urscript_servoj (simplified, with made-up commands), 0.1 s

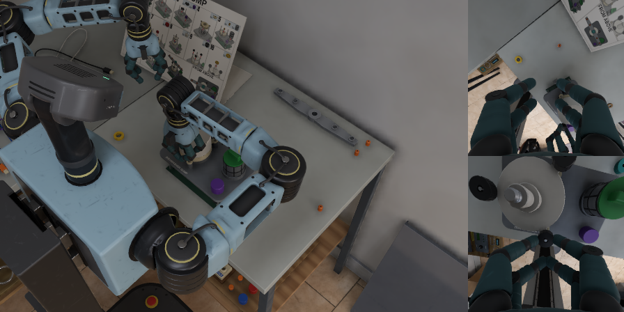R joints 85 6 -86 103 -94 95 -5, 341 70 167, 0 0 -100, 20 -98 0, 17, tips 18 -17 129, 19 16 130, -19 5 126, -19 -4 126. L joints 118 68 -104 115 -76 96 13, 417 281 260, 0 0 -100, 83 -55 0, 30, tips 18 23 131, 19 -23 131, -19 -23 131, -19 23 131. Torso joints 748. Base. Camera -146 -567 1230, 43 41 -81, 68 -73 0
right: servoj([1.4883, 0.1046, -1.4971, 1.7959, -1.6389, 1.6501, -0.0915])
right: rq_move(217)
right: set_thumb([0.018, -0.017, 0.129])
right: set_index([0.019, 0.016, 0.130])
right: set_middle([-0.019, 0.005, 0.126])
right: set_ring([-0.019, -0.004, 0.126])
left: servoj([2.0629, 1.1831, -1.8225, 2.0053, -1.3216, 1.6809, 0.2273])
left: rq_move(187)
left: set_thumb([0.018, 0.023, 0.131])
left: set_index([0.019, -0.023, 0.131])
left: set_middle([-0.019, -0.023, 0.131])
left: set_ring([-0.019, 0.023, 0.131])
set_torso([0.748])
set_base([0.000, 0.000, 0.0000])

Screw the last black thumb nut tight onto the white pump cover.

right: servoj([1.4876, 0.0999, -1.4951, 1.7924, -1.6385, 1.6532, -0.0080])
right: rq_move(251)
right: set_thumb([0.019, 0.013, 0.113])
right: set_index([0.017, -0.026, 0.099])
right: set_middle([-0.019, -0.025, 0.103])
right: set_ring([-0.019, 0.025, 0.103])
left: rq_move(188)
left: set_index([0.019, -0.022, 0.131])
set_base([0.000, 0.000, -0.0003])
